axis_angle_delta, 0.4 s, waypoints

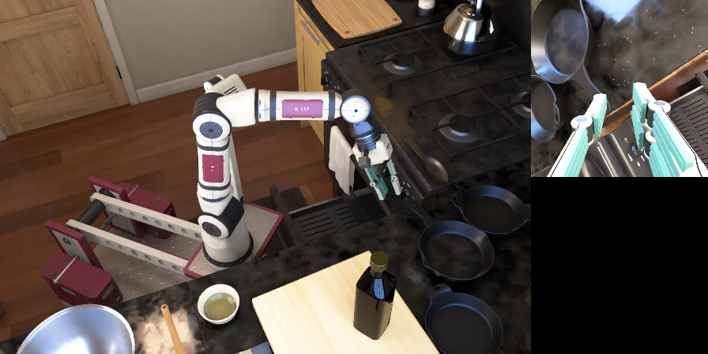R 841 127 895, 48 -15 -86, -88 -15 -46, 29. Camera 1040 -774 1921, -37 58 -73, 89 45 -9

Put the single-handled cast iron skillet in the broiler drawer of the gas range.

position: 6.4 -7.3 3.2; rotation: 0.46 0.82 -0.34 2.9; gripper: 2.6
